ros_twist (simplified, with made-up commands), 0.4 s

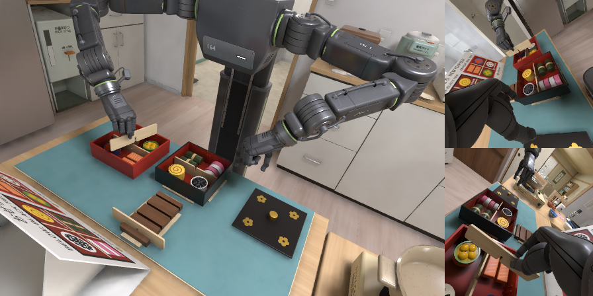R 494 -84 843, -3 5 -100, 24 97 4, 0, tips 13 34 105, 14 46 106, 6 37 56, -8 35 50, -18 34 46. L 418 259 872, 0 0 -100, -43 90 0, 37, tips 13 -5 105, 12 -73 105, 5 -36 62, -8 -34 55, -18 -33 50. Base. Camera 927 381 1281, -75 -31 -59, -48 86 17

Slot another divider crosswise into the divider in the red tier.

right_twist: {linear: {x: -0.017, y: -0.031, z: -0.009}, angular: {x: 0.01, y: 0.02, z: 0.24}}
right_gripper: {position: 0.000}
right_thumb: {thumb_x: 0.000, thumb_y: 0.000, thumb_z: 0.000}
right_index: {index_x: 0.000, index_y: 0.000, index_z: 0.000}
right_middle: {middle_x: 0.000, middle_y: 0.000, middle_z: 0.000}
right_ring: {ring_x: 0.000, ring_y: 0.000, ring_z: 0.000}
right_little: {little_x: 0.000, little_y: 0.000, little_z: 0.000}
left_twist: {linear: {x: 0.000, y: -0.001, z: 0.000}, angular: {x: 0.00, y: 0.00, z: 0.00}}
left_gripper: {position: 0.037}
left_thumb: {thumb_x: 0.000, thumb_y: 0.000, thumb_z: 0.000}
left_index: {index_x: 0.000, index_y: 0.000, index_z: 0.000}
left_middle: {middle_x: 0.000, middle_y: 0.000, middle_z: 0.000}
left_ring: {ring_x: 0.000, ring_y: 0.000, ring_z: 0.000}
left_little: {little_x: 0.000, little_y: 0.000, little_z: 0.000}
cmd_vel: {linear: {x: 0.000, y: 0.000}, angular: {z: 0.000}}
